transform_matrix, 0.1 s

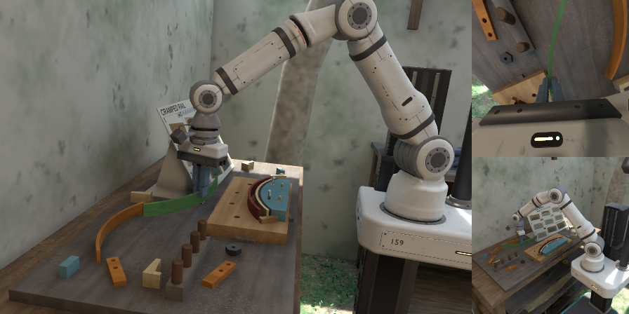R 301 -516 133, 0 -1 -100, -25 -97 1, 6. Base. Camera 1165 -223 457, -94 -23 -25, -26 96 7
matrix: 0.969 -0.247 0.001 0.301 -0.247 -0.969 -0.009 -0.516 0.003 0.009 -1.000 0.133; gripper: 0.006
base: 0.000 0.000 0.000

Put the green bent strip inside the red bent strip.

matrix: 0.811 -0.585 0.002 0.281 -0.585 -0.811 -0.002 -0.505 0.003 0.000 -1.000 0.150; gripper: 0.000
